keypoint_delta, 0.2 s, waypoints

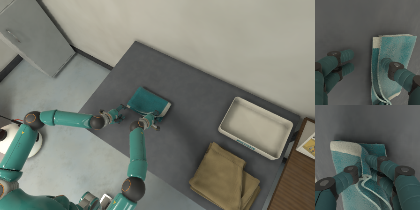R -120 1130 402, 34 79 51, -43 61 -66, 0, tips 0 -11 146, 12 4 147, -12 4 148. L -322 1116 432, 32 79 52, 43 -61 67, 40, tips 0 29 146, 12 -28 146, -12 -28 147. Base. Camera 1170, -9 92 39, 99 10 0

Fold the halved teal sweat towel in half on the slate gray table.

R501492501t500533479i500476486m500473484 L500500500502497503498503497t500500500i500500500m500500500 B500500500
